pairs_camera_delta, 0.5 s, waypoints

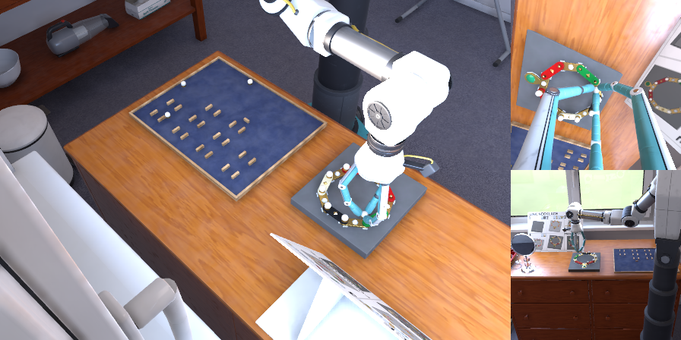R 218 85 918, 2 63 78, -76 52 -39, 8, tips 0 -10 199, 10 5 199, -9 5 200. Base. Camera 837, -3 -63 -78

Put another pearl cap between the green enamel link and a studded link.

position x=+2 y=+2 z=+2 rotation rx=-0.4 ry=+0.1 rz=-0.1 grip=-8 thumb thumb_x=+0 thumb_y=+11 thumb_z=-4 index index_x=-15 index_y=-8 index_z=-6 middle middle_x=+15 middle_y=-9 middle_z=-7 | base forward=+0 left=+0 turn_left=+0.0
